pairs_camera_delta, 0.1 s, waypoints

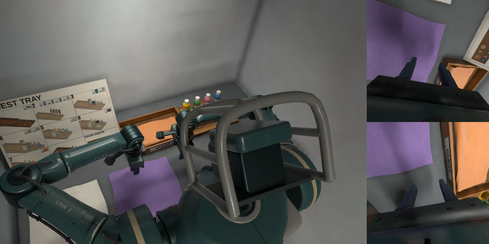R -20 113 995, -14 55 82, -41 -79 46, 56. L -190 162 932, -14 56 82, -40 -79 47, 56. Base. Camera 903, 8 -66 -74

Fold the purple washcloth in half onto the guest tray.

R: position x=-6 y=+22 z=-14 rotation rx=-2.3 ry=+0.9 rz=-0.1 | L: position x=-8 y=+22 z=-14 rotation rx=-2.1 ry=+0.4 rz=-0.4 | base forward=+0 left=+0 turn_left=+0.0
